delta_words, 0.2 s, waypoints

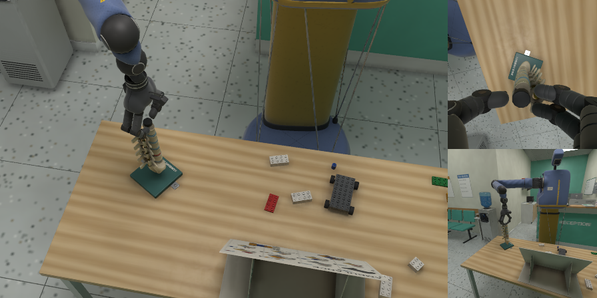R -243 1131 861, 0 100 0, -47 0 -88, 35, tips 0 -32 158, 15 26 161, -15 26 160. Base. Camera 1415, -1 83 56, 100 1 0

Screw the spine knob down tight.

R up 11 tipnear 3 tipleft 2 open 15t500495501i500509500m500510501 B500500500
